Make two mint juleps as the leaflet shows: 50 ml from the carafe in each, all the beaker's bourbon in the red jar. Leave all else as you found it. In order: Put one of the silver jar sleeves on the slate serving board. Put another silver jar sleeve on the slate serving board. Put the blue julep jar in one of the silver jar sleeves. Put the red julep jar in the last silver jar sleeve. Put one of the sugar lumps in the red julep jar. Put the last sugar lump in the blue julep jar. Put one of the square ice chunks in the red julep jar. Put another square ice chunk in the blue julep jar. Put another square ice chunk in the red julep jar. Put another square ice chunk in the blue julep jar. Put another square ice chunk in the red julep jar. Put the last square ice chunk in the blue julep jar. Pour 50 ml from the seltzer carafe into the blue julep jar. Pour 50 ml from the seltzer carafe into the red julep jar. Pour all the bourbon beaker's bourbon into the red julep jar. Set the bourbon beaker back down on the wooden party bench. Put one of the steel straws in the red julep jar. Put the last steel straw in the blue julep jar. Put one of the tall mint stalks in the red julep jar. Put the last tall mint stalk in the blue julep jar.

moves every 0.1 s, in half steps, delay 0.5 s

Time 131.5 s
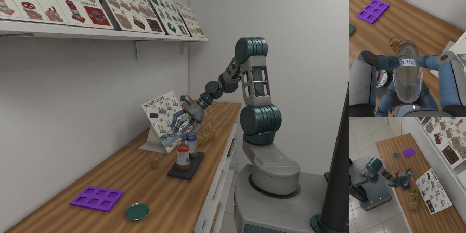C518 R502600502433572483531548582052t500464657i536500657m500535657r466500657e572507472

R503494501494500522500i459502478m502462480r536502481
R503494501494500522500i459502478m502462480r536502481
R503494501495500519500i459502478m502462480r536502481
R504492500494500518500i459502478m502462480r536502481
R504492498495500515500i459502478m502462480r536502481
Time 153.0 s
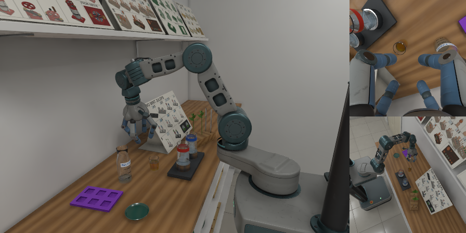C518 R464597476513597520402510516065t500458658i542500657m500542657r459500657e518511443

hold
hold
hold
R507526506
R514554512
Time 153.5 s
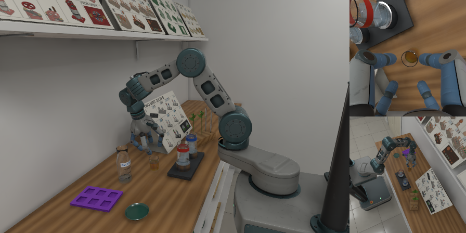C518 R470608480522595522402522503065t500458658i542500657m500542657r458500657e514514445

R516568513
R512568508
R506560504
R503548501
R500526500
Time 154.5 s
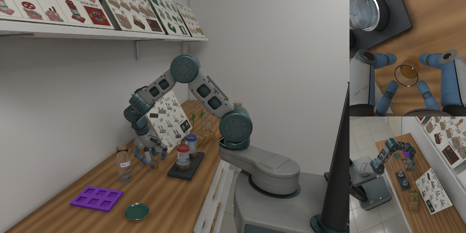C518 R472627482522595522403522503066t500457658i542500657m500542657r458500657e509520449

hold
Rt500506500i496500500m500496500r504500500
Rt500505500i496500500m500496500r504500500
Rt500505500i496500500m500496500r504500500
Rt500505499i496500500m500496500r504500500
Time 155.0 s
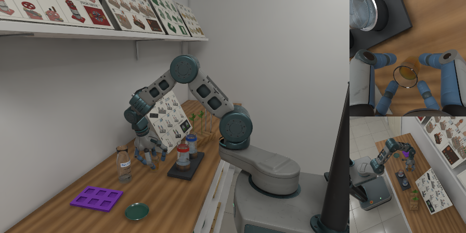C518 R472627482522595522402522503064t500458658i542500657m500542657r458500657e509520449

Rt500505499i496500500m500496500r504500500
Rt500502500i496500500m500496500r504500500
Rt500499500i496500500m500496500r504500500
Ri496500500m500496500r504500500
Ri496500500m500501500r499500500
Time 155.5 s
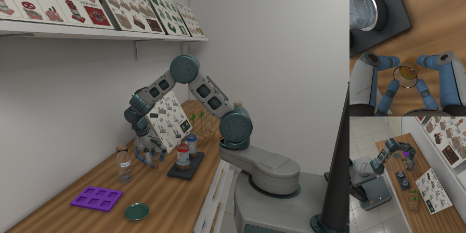C518 R472627482522595522402522503049t500467657i535500657m500535657r465500657e509520449

Rt500504499i495500498m500495498r506500498
Rt500512496i484500493m500483493r517500493
Rt500519492i474500487m500473487r528500487
Rt500519492i471500486m500471486r529500486
Ri472500486
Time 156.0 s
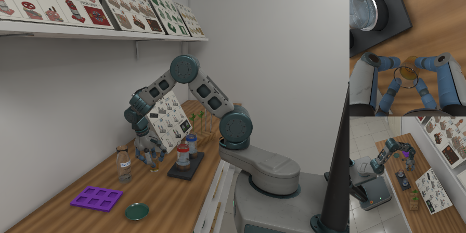C518 R472627482522595522402522503046t500467657i531500657m500532657r468500658e509520449

hold
hold
R500484500
R500466500498500501500
R506450499493502505500
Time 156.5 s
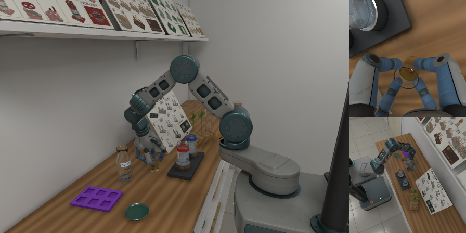C518 R472628482522595522402522503040t500471656i529500656m500530656r470500657e509520449

R513438499489504511500
R523426497487508514500
R532416493484510518500
R540406492483514520500
R546400491481518521500e618462506
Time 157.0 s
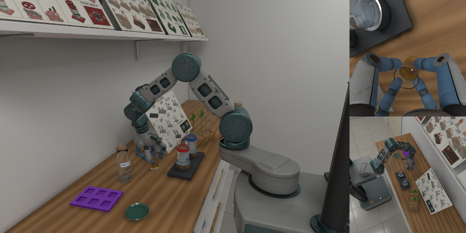C518 R473622482521596520402521503040t500471656i529500656m500530656r470500657e513517449

R547406489482518519500e611472501
R547418489485518517500e597480494
R547438487490518513500
R546456485491516510500
R548476486493514509500
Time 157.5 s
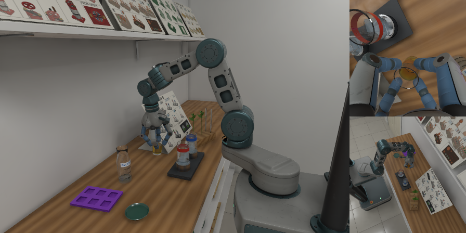C518 R481599480505600506401504511040t500471656i529500656m500530656r470500657e538505450

R548492486495514509500
R541508489494512507500
R531520491496510506500
R516528496497506503500
R508526499
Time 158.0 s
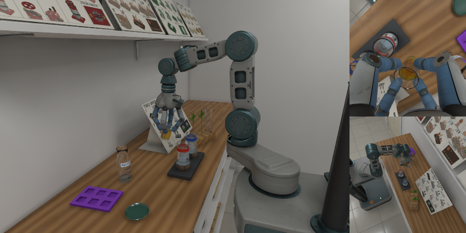C518 R493585476493600498404493526040t500471656i529500656m500530656r470500657e560502446

R501516502500502500500
R500506500
hold
hold
hold
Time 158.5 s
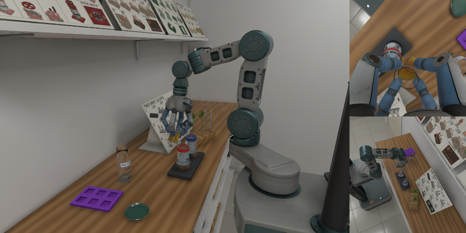C518 R499590474488599496406490533040t500471656i529500656m500530656r470500657e567502444

Rt500517493i473501486m501472486r528501486
Ri473501486m501472486r528501486
Ri473501486m501472486r528501486
Ri473501486m501472486r528501486
Ri473501486m501472486r528501486
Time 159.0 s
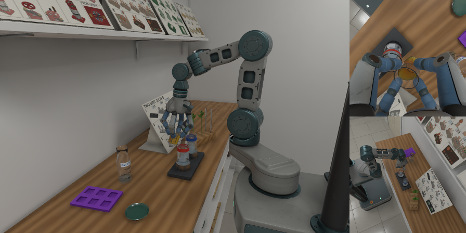C518 R499590474488599497406490534040t500471656i529500656m500530656r470500657e567502444

Ri473501486m501472486r528501486
R501502502499500503500i473502486m501472486r528502486
R501508502495500509500i473502486m502472486r528502486
R501512502493500514500i473502486m502472486r528502486
R503512501491500519500i473502486m502472486r528502486
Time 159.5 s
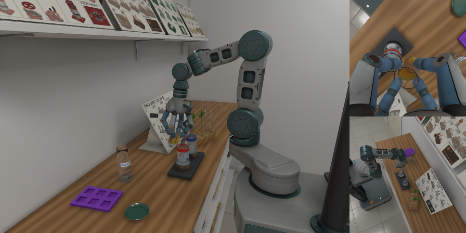C518 R499590474488599497406490534040t500471656i529500656m500530656r470500657e567502444

R503510501490500522500i473502486m502472486r528502486
R505510502489500524500i473502486m502472486r528502486
R505512502488500527500i473502486m502472486r528502486
R505512502486500530500i473502486m502472486r528502486
R505510502485500530500i473502486m502472486r528502486
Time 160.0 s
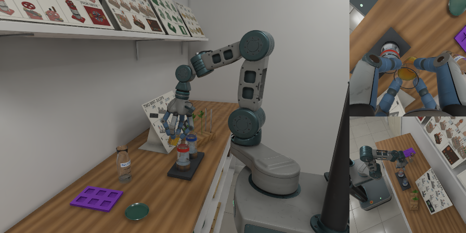C518 R499593474479597492408483534040t500471656i529500656m500530656r470500657e569502445

R506506504485500530500i473502486m502472486r528502486
R506502504486500528500i473502486m502472486r528502486
R505498502489500524500i473502486m502472485r528502486
R504498500491500519500i473502486m502472485r528502486
R503500501492500517500i473502486m502472485r528502486
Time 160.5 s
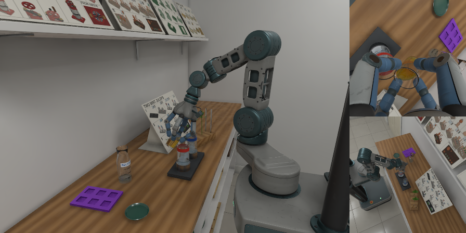C518 R499595474456588482414465537040t500471656i529500656m500530656r470500657e574502448

R503500501493500514500i473502486m502472486r528502486e510504528
R503500503494500511500i473502486m502472486r528502486
R504498500496500510500i473502486m502472486r528502486
R503500501496500510500i473502486m502472486r528502486
R503500501494500511500i473502486m502472485r528502486e510508528
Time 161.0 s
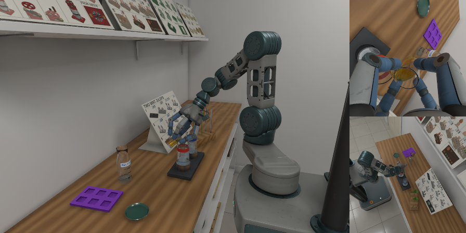C518 R500595474439574474423451542040t500471656i529500656m500530656r470500657e576502455

R503500503494500511500i473502486m502472485r528502486
R503500501494500511500i473502486m502472485r528502486
R502500499494500511500i473502486m502472485r528502486
R503500501494500511500i473502486m502472485r528502486e509512527
R503500503495500513500i473502486m502472485r528502486
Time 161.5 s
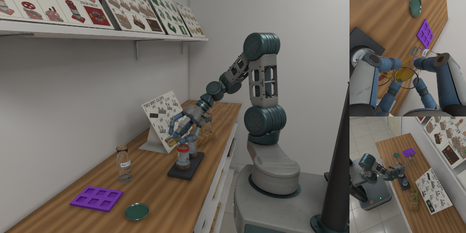C518 R500595475432568471428447544040t500471656i529500656m500530656r470500657e578504461

R503500501495500513500i473502486m502471485r528502486
R502500499494500511500i473502486m502471485r528502486
R503500501494500511500t500516493i473502486m503471485r528502486
R505500502495500513500i472502486m503471485r528502486
R503498501493500514500i472502486m503471485r528502486
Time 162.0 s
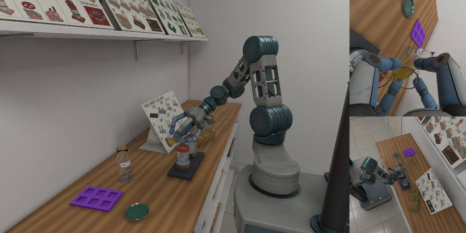C518 R501595475426559468434442547040t500471656i529500656m500530656r470500657e580506468

R503496501493500514500i472502486m503471485r528502486
R505496502494500516500i472503486m503471485r528503486
R505498502492500517500i472503486m503471485r528503486
R505498502491500519500i472503486m503471485r527503486
R503498503489500520500i472503486m503471485r527503486
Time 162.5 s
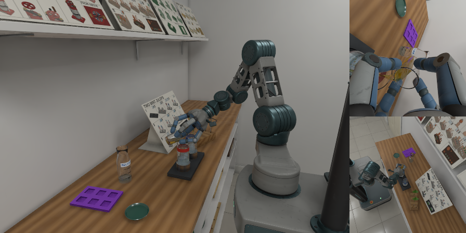C518 R501595475420548465441437550040t500471656i529500656m500530656r470500657e580510475

R505498502489500520500i472503486m503471485r527503486
R505498502491500519500i472503486m503471485r527503486
R505498502491500519500i472503486m503471485r527503487
R505498502491500519500i472503486m503471485r527503487
R505500502493500518500i472503486m503471485r527503487
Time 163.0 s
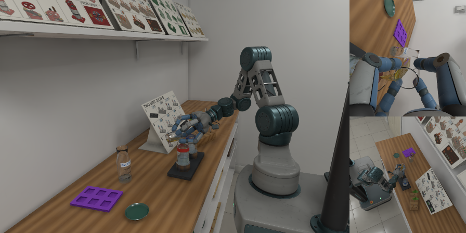C518 R502593476413532462451432555040t500471656i529500656m500530656r470500656e582517486

R505500502492500517500i472503486m503471485r527503487e495538550
R503498501491500515500i472503486m503471485r527503487
R496498500495500509500i472503486m503471485r527503487
R501498497i472503486m503471485r527503487
R501498497i472503486m503471485r527503487
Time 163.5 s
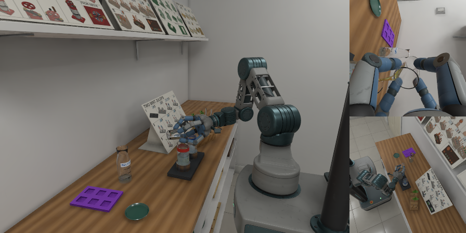C518 R504592476409514460463429560040t500471656i529500656m500530656r470500656e583528497

Ri472503486m503471485r527503487
Ri472503486m503471485r527503487
Ri472503486m503471485r527503487
Ri472503486m503471485r527503487
R497500499503500492500i472503486m503471485r527503487
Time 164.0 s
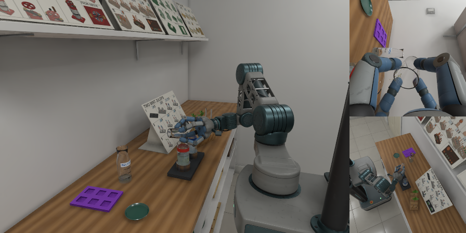C518 R504592476409506460468429563040t500471656i529500656m500530656r470500656e582533502

R497498497508500483500i472503486m503471485r527503487
R494496496513500475500i472503486m503471485r527503487
R492496497516500467500i472503486m503471485r527503487
R492496497517500464500i472503486m503471485r527503487
R491496495517500464500i472503486m503470485r527503487
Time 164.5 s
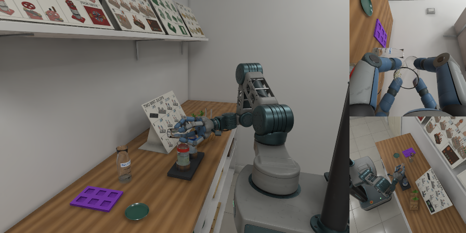C518 R504592476409508460466429562040t500471656i529500656m500530656r470500656e582531501

R491496495517500464500i472503486m503470485r527503487e500444398
R491494495517500464500i472503485m503470484r527503487e508458401
R494492496516500465500t500516494i472503485m503470484r527503487e507466410
R492492497516500467500i472503485m503470484r527503487e502474423
R489488500516498471500i472503485m503470484r527503487e499482437
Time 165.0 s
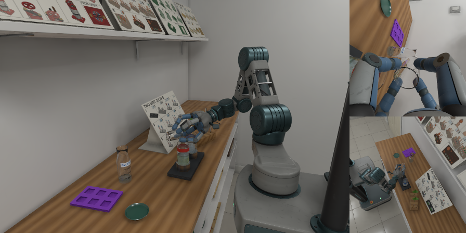C518 R502592475416539463447434553040t500471656i529500656m500530656r470500656e579512481

R487484501514498477500i472503485m503470484r526503487e499490451
R474480505516496476500i471503485m503470484r526503487
R458478509519492473500i471503485m503470484r526503487
R446484512522490471500i471503485m503470484r526503487
R442494512524490470500i471503485m503470484r526503487
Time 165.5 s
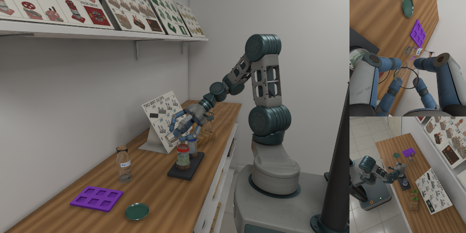C518 R500591475432567470428446544040t500471656i529500656m500530656r470500656e580503459

R442506512524490470500i471503485m503470484r526503487
R444518511523490468500i471503485m503470484r526503487
R450534510523492468500i471503485m504470484r526503487
R455546511523492468500i471503485m504470484r526503487
R462556507523490468500i471503485m504470484r526503487
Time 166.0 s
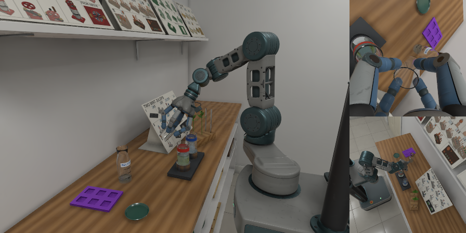C518 R491588478452586480414459530040t500471656i529500656m500530656r470500656e572503454

R467562505523488468500i471503485m504470484r526503487
R474570505523488466500i471503485m504470484r526503487
R476576504521488467500i471503485m504470484r526503487
R478580500522488469500i471503485m504470484r526503487
R483578501522486471500i471503485m504470484r526503487
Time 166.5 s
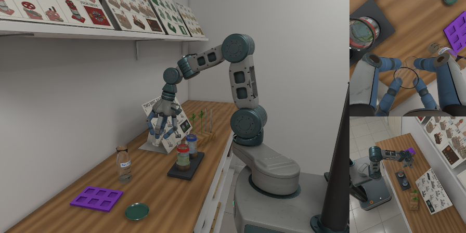C518 R479597481480598495403481517040t500471656i529500656m500530656r470500656e551505455

R488568498518488477500i471503485m504470484r526503488
R496558500513492484500i471503485m504470484r526503488
R500550500507496491500i471503485m504470484r526503488
R503544501i471503485m504470484r526503488
R500530500i471503485m504470484r526503488
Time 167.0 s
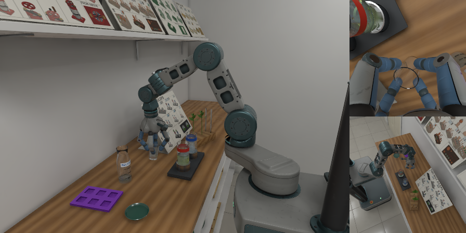C518 R473617482510599514400509504040t500471656i529500656m500530656r470500656e525512453

Ri471503485m504470484r526503488
Ri471503485m504470484r526503488
Ri471503485m504470484r526503488
Ri471503485m504470484r526503488
Rt500509496i482502492m503481491r516502493
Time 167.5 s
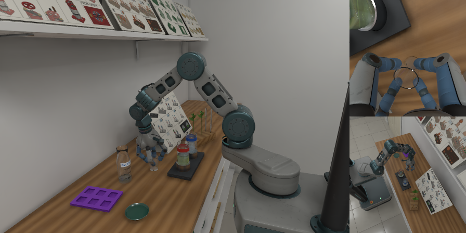C518 R473628482515597518401515502040t500471656i529500656m500530656r470500657e514518452

Rt500502499i497500499m500497499r503500499
Rt500498500i502500500m500502500r498500500
Rt500496500i504500500m500504500r496500500
Rt500494500i506500500m500505500r494500500
Rt500494501i507500500m500506500r494500500
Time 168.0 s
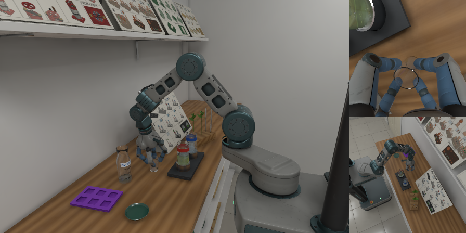C518 R473628482515597518401515502040t500470656i529500656m500530656r470500657e514518452

Ri505500501
R500500500m500503501
R500494500r499500501
R500474500t500499500
R500456500
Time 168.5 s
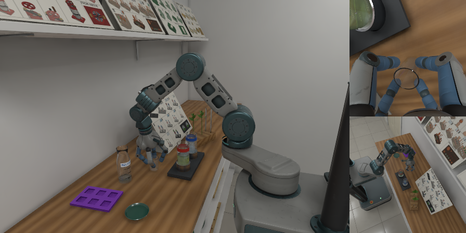C518 R473628482515597518401515502052t500464656i535500657m500536657r464500657e514518452

R500448500
R500456500
R500476500
hold
hold
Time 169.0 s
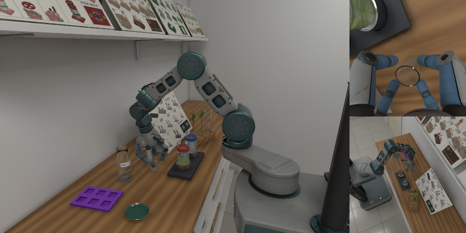C518 R473623482515597518401515502058t500462657i538500658m500539658r462500658e517516451

hold
R501482502t500503500i496500500m500496500r504500500
R505464507t500511500i488500500m500488500r513500500
R523456523i488500500m500488500
R543458545501502502500t500511501i488500500m500488500r513500500
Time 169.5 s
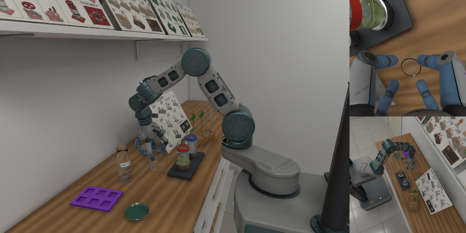C518 R473617482515597518401515502058t500462657i538500658m500539658r462500658e519514451

R560458564499504503500t500510501i494500500m500494500r506500500
R568458573497504503500t500505500i494500500m500494500r506500500
R572458578497504503500t500503499i496500499m500496499r504500499
R574458577499504503500t500508496i487500495m500487495r514500494
R575458579500506504500t500504499i496500498m500496498r504500498
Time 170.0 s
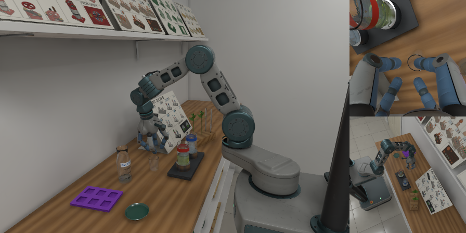C518 R477609487514597518401514502036t500472657i527500658m500527658r474500658e525511451

R575458579498506505500t500507498i491500496m500491496r509500496
R575460579498506505500t500497502i505500503m500504503r494500503
R575460579498506505500
R574460577498508505500i506500503e549500529
R575460579499508507500m500503501
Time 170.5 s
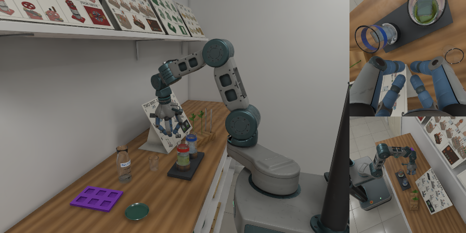C518 R496598507511598516401510506014t500483656i516500655m500516655r485500655e542507458

R576462581499508507500t500499500
R575466579499508507500
R574474582499508507500
R577480585499508507500
R576488587499508507500
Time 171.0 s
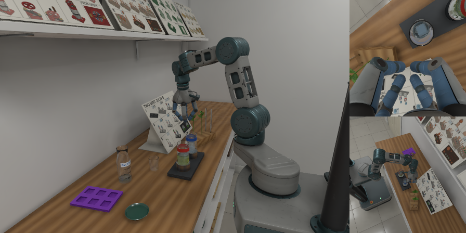C518 R516588527506599513401505512020t500480657i520500657m500520658r480500657e555506464

R574492588499508509500
R574496588499508509500
R573496584499510509500
R560496570499508509500
R543496551501506506500
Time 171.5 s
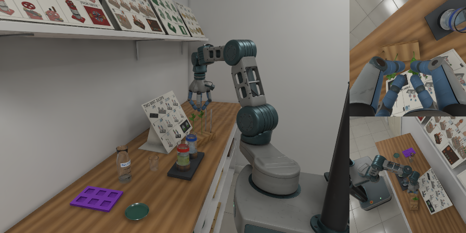C518 R537581551500599511402498519022t500480657i521500658m500521657r480500658e563509476

R525498528
hold
hold
hold
hold
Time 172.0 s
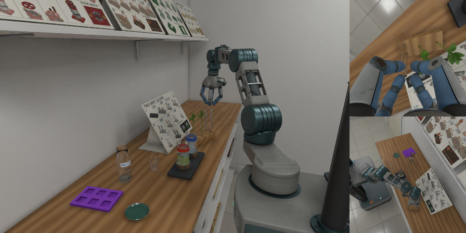C518 R552580568495599510404492526022t500480657i521500658m500521657r479500658e572518491

R496522500
R496542500
R496552502
R498550501
R500546500
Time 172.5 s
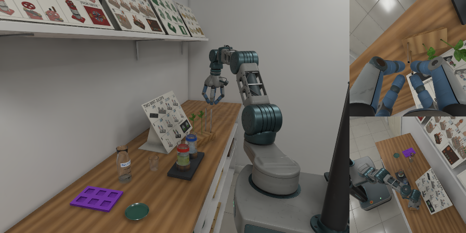C518 R553580569494599510404492526022t500480657i521500658m500521657r479500658e573519492

R500538500
R500520500
R497506499
hold
hold
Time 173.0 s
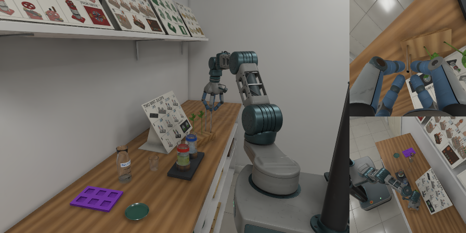C518 R553592569494599510404492526022t500480657i521500658m500521657r479500658e572520493

R500500500
Rt500505500i495500500m500495500r505500500
hold
Rt500505500i495500500m500495500r505500500
Rt500505500i495500500m500495500r506500500
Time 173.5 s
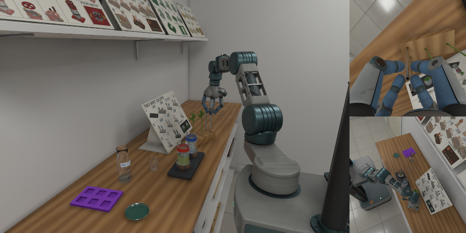C518 R552595569494599511404492526022t500480657i521500658m500521657r479500658e571520493

Rt500505500i495500500m500495500r505500500
Rt500505500i495500500m500495500r506500500
Rt500505500i495500500m500495500r506500500
Rt500502500i494500500m500499500r506500500
Rt500503498i496500497m500496497r504500497
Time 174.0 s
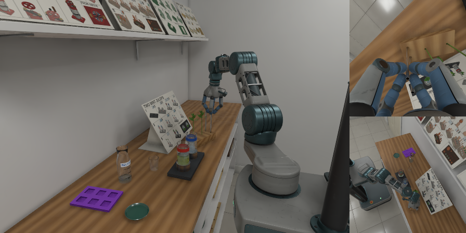C518 R552595569494599511404492526011t500485657i515500658m500515658r485500658e571520493

Rt500505496i491500494m500491494r509500494
Rt500508495i487500491m500486492r513500491
hold
Ri488500493
hold
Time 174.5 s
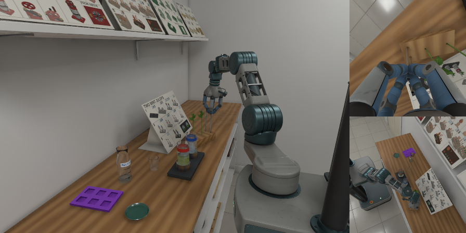C518 R552594569494599511404492526005t500489658i512500659m500513658r489500659e571520493

hold
R500472500
R500446500
R500432500
R502430495497500499500
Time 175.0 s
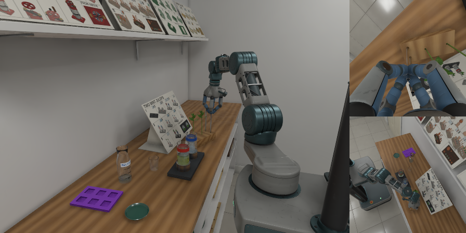C518 R552595569494599510404492526002t500490657i511500657m500511657r490500657e571520493

R504426479494502496500
R504424457491506493500e502490488
R494428435491506493500e485476469
R484436422490506491500e463466453
R463444413488504492500
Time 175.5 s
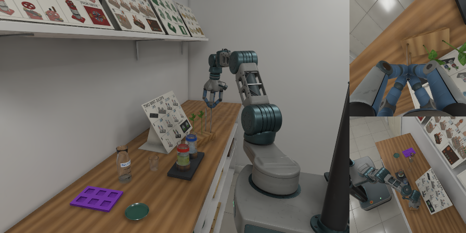C518 R553582569494599510404492526002t500490657i511500657m500511657r490500657e572519492

R450448413488504492500
R444454415488502492500
R439460417491502493500
R430468417490500496500
R427474416490498496500
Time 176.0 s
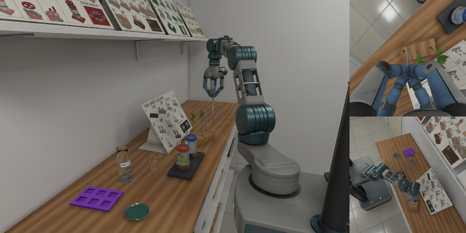C518 R549564553501600503405500531002t500490657i511500657m500511657r490500657e566512483

R428482418491494495500
R426488418492492497500
R425496416493490499500
R424502417493488499500
R426508418493486499500
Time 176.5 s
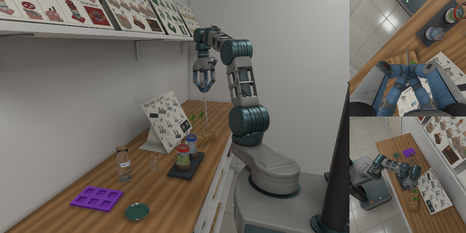C518 R533554531506600494405507531002t500490657i511500657m500511657r490500657e557507471

R426512418496486500500
R427514420496484500500
R430514423496484500500
R443514437496486502500
R458510453498490501500
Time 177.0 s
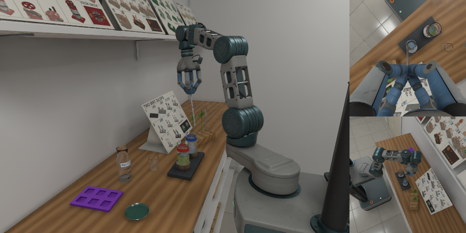C518 R514553510509599490403511522002t500490657i511500657m500511657r490500657e549505459

R478504474
hold
hold
hold
R500500500
